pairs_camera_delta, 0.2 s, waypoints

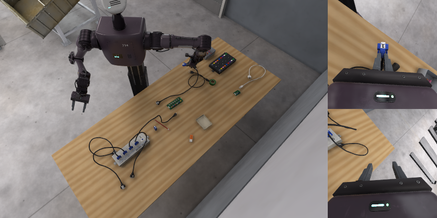R -587 3 1319, -34 84 42, -92 -20 -34, 58. L 220 -416 1791, -35 10 93, 37 -90 23, 8. Base. Camera 1505, -2 -48 -88

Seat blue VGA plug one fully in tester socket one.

R: position x=+0 y=+0 z=+0 rotation rx=+0.1 ry=+0.1 rz=+0.0 | L: position x=+17 y=-17 z=-53 rotation rx=+1.7 ry=+11.4 rz=-3.0 grip=-8 | base forward=+0 left=+0 turn_left=+0.0
